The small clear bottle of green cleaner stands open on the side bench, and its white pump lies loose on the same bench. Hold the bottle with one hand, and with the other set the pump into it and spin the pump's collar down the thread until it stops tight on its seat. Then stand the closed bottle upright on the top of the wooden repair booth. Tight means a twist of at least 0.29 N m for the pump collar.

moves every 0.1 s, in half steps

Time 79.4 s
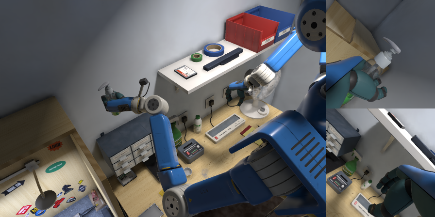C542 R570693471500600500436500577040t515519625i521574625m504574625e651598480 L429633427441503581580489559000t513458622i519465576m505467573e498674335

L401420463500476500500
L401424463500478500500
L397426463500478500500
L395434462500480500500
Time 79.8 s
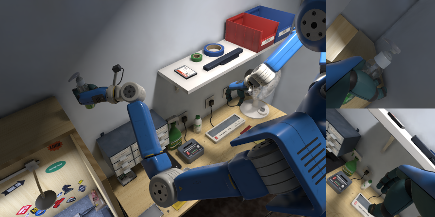C542 R570693471500600500436500577040t515519625i521574625m504574625e651598480 L407618420429503571570489571000t513458622i519465576m505467573e489663341

L390442462500482500500e471444538
L389456463500484500500
L391472464500486500500
L401490468499490502500
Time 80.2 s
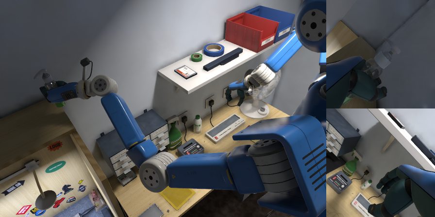C542 R570693471500600500436500577040t515519625i521574625m504574625e651599480 L384610413422504563562489578000t513458622i519465576m505467573e483651348

L412510472499492502500
L438528480
L461536487500496500500
L483538493
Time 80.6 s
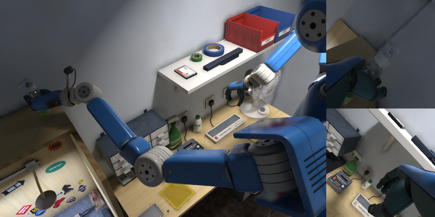C542 R570693471500600500436500577040t515519625i521574625m504574625e651599480 L372616410420503560559490580000t513458622i519465576m505467573e481645349

L498530496
L504518498
hold
hold
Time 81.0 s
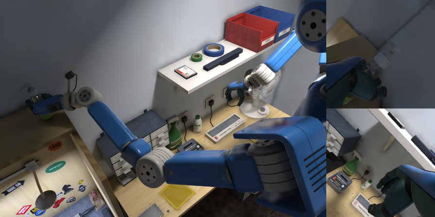C542 R570693471500600500436500577040t515519625i521574625m504574625e651599480 L371620410420503560559490580000t513458622i519465576m505467573e481647349

hold
hold
hold
L504496498
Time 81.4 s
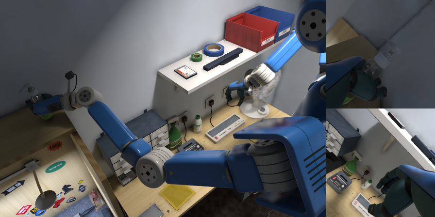C542 R570693471500600500436500577040t515519625i521574625m504574625e651599480 L371620410420503560559490580000t513458622i519465576m505467573e481647349

hold
hold
hold
L504498498
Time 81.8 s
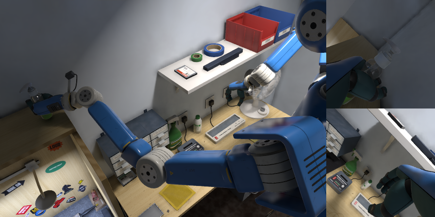C542 R570693471500600500436500577040t515519625i521574625m504574625e651599480 L372620410420503560559490580000t513458622i519465576m505467573e482647349

L504502498502500501500
L502506497
L502508497
L502508497
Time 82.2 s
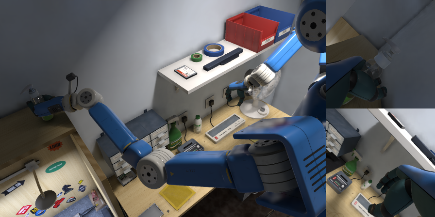C542 R570693471500600500436500577040t515519625i521574625m504574625e651599480 L372622410420503560559490580000t513458622i519465576m505467573e482648349

L504506498
L502506497
L502506497
L502496497
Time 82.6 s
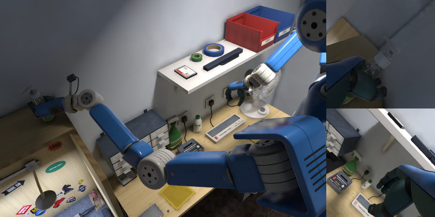C542 R570693471500600500436500577040t515519625i521574625m504574625e651599480 L372622410420503560559490580000t513458622i519465576m505467573e482648349

hold
hold
hold
hold
hold
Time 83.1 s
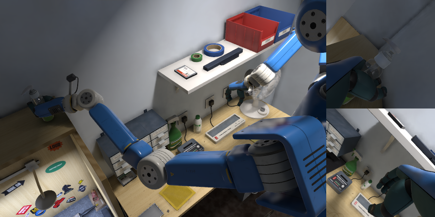C542 R570693471500600500436500577040t515519625i521574625m504574625e651599480 L372622410420503560559489580000t513458622i519465576m505467573e482648349

L506496494t500494498
L507496492t500497500i500501498m500500499
Lt500501500i500500501m500499500
L503496495t500503500i500499501m500498501
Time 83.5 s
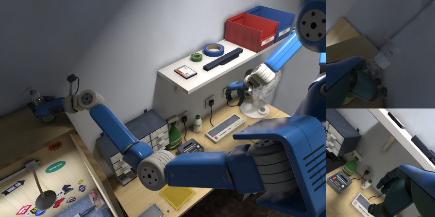C542 R570693471500600500436500577040t515519625i521574625m504574625e651599480 L372622409420503560559489580000t513460623i520465577m505467574e482649348

Lt500503500i500498502m500497502
Lt500519502i502485529m500483528
Lt498528502i502456545m500463542
Lt501525501i502443537m499445540
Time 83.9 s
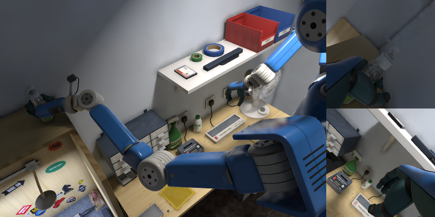C542 R570693471500600500436500577040t515519625i521574625m504574625e651599480 L372622409420503560559489580012t513477625i521449610m505451604e482649348

Lt502516500i500463515m499465521
L505496496i499491501m500485505
L513494489t501504500i499502500m500497501
L525492480
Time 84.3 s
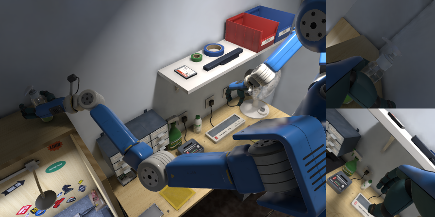C542 R570693471500600500436500577040t515519625i521574625m504574625e651599480 L373622409420503560559489580062t514492625i521414625m504416624e482650347

L539490469i500499500m500497501
L551486460i500499500
L558484455
L562482453
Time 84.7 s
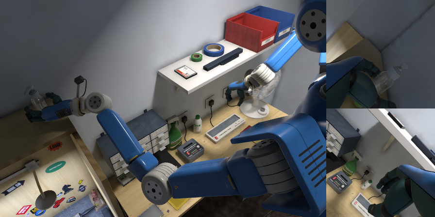C542 R570693471500600500436500577040t515519625i521574625m504574625e651599480 L382620402420503560559489580065t515494625i521413625m504413625e485657340

L564482454
L565482457e513528459
L564482461
L562480465
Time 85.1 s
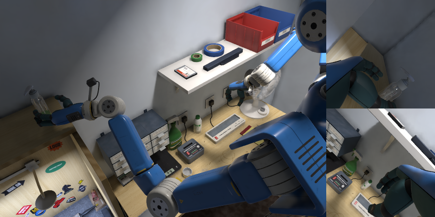C542 R570693471500600500436500577040t515519625i521574625m504574625e651599480 L394617394420503560559489580066t515494625i521413625m504413625e488664332

L555482470
L548484473
L540486479
L531490483
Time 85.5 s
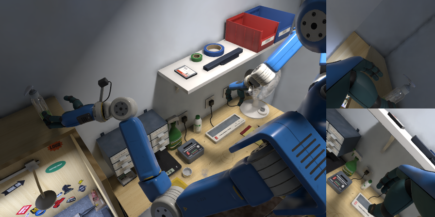C542 R570693471500600500436500577040t515519625i521574625m504574625e651599480 L405614388420503560559489580066t515494625i521413625m504413625e490667328

L517492491
hold
L501498498
hold
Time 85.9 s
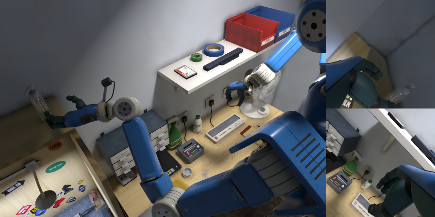C542 R570693471500600500436500577040t515519625i521574625m504574625e651599480 L407613387420503560559489580066t515494625i521413625m504413625e491668327

hold
hold
hold
hold
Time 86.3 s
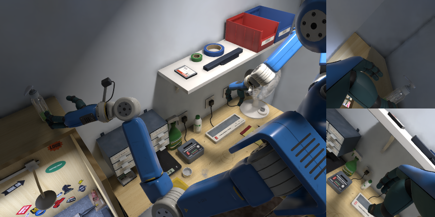C542 R570693471500600500436500577040t515519625i521574625m504574625e651599480 L407614387420503560559489580066t515494625i521413625m504413625e491668327

hold
hold
hold
hold
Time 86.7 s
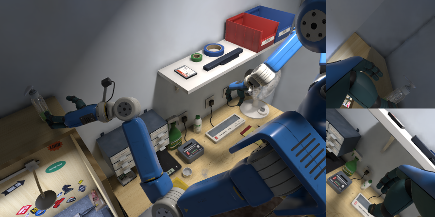C542 R570693471500600500436500577040t515519625i521574625m504574625e651599480 L407614387420503560559489580066t515494625i521413625m504413625e491668327

hold
hold
hold
hold
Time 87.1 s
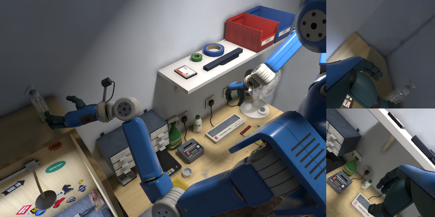C542 R570693471500600500436500577040t515519625i521574625m504574625e651599480 L407614387420503560559489580066t515494625i521413625m504413625e491668327

hold
hold
hold
hold
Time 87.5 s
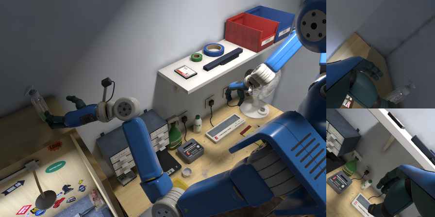C542 R570693471500600500436500577040t515519625i521574625m504574625e651599480 L407614387420503560559489580066t515494625i521413625m504413625e491668327

done
